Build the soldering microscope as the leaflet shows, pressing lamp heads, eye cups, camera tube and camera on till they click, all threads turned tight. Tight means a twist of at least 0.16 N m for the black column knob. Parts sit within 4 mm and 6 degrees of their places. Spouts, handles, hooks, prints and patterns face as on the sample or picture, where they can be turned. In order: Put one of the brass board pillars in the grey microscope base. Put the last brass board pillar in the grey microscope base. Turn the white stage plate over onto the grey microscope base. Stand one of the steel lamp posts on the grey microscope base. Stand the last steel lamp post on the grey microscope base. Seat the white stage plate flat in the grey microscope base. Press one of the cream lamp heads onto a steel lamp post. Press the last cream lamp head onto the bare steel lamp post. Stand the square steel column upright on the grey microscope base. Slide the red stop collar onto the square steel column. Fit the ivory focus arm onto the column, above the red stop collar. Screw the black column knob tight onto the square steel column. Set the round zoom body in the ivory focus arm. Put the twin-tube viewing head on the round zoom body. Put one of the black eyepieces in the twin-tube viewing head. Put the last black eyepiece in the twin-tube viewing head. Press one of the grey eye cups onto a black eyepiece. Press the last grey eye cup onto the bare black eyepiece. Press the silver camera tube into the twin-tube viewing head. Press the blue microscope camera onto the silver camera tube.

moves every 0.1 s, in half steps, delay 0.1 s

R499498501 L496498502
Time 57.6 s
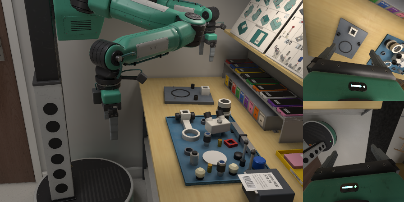C525 R469612441501600500527500404110e528554511 L569617631499600500528500404111e496555689

B498497504
B494490516
B488480531
R494500497 B482469545
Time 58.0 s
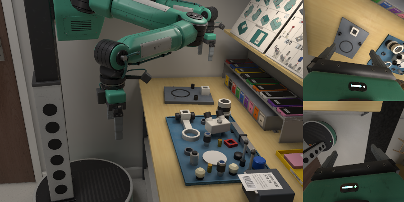C525 R474611441500600500531500405110e529554512 L567617634499600500531500405111e494555689

B478461556
B475456565
B474454569
B474453570
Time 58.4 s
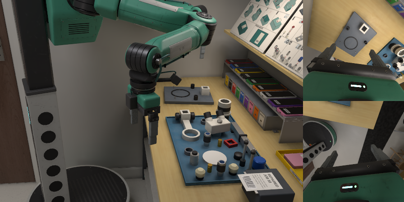C525 R496612436500600501547500412110e538554515 L554616642499600500547501412111e475555685

B475454568
B478459562
B481466552
B485474539
